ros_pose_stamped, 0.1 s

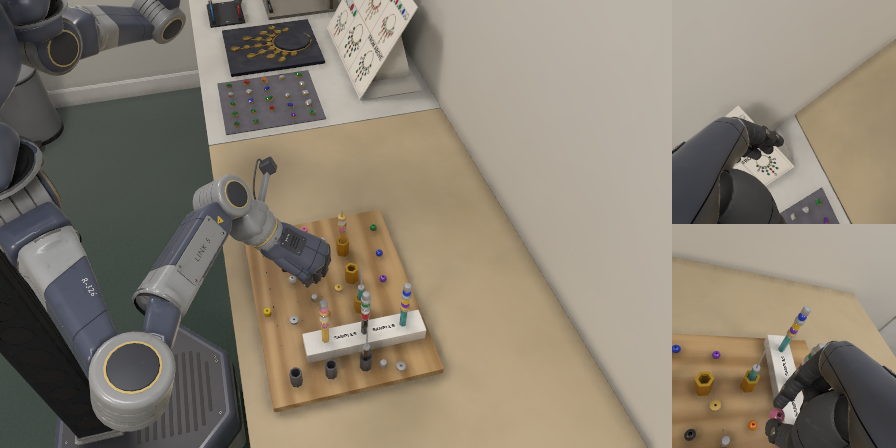R 481 -202 170, 12 20 -97, 85 -53 -1, 3, tips 15 33 124, 16 58 126, 7 44 66, -10 42 59, -22 41 53. L 505 338 417, 0 0 -100, -100 0 0, 96, tips 15 12 123, 21 -106 124, 4 -106 125, -13 -107 122, -28 -104 102. Base. Camera 390 -814 974, 15 65 -74, 97 -23 -1
right_pose: {position: {x: 0.4808, y: -0.2022, z: 0.1700}, orientation: {x: -0.869, y: -0.482, z: -0.099, w: 0.058}}
right_gripper: {position: 0.0035}
right_thumb: {thumb_x: 0.0150, thumb_y: 0.0326, thumb_z: 0.1241}
right_index: {index_x: 0.0164, index_y: 0.0581, index_z: 0.1259}
right_middle: {middle_x: 0.0068, middle_y: 0.0441, middle_z: 0.0659}
right_ring: {ring_x: -0.0103, ring_y: 0.0418, ring_z: 0.0587}
right_little: {little_x: -0.0218, little_y: 0.0406, little_z: 0.0531}
left_pose: {position: {x: 0.5052, y: 0.3380, z: 0.4168}, orientation: {x: 0.707, y: -0.707, z: -0.001, w: 0.001}}
left_gripper: {position: 0.0960}
left_thumb: {thumb_x: 0.0151, thumb_y: 0.0120, thumb_z: 0.1231}
left_index: {index_x: 0.0211, index_y: -0.1057, index_z: 0.1242}
left_middle: {middle_x: 0.0040, middle_y: -0.1062, middle_z: 0.1253}
left_ring: {ring_x: -0.0125, ring_y: -0.1069, ring_z: 0.1215}
left_little: {little_x: -0.0281, little_y: -0.1044, little_z: 0.1022}
base: {forward: 0.0000, left: 0.0000, turn_left: 0.000}

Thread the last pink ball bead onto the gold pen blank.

right_pose: {position: {x: 0.4690, y: -0.1473, z: 0.1433}, orientation: {x: -0.849, y: -0.516, z: -0.096, w: 0.062}}
right_gripper: {position: 0.0000}
right_thumb: {thumb_x: 0.0159, thumb_y: 0.0388, thumb_z: 0.1221}
right_index: {index_x: 0.0166, index_y: 0.0527, index_z: 0.1242}
right_middle: {middle_x: 0.0068, middle_y: 0.0441, middle_z: 0.0657}
right_ring: {ring_x: -0.0103, ring_y: 0.0422, ring_z: 0.0584}
right_little: {little_x: -0.0215, little_y: 0.0406, little_z: 0.0529}
left_pose: {position: {x: 0.5050, y: 0.3380, z: 0.4168}, orientation: {x: 0.707, y: -0.707, z: -0.001, w: 0.001}}
base: {forward: 0.0001, left: 0.0001, turn_left: 0.000}
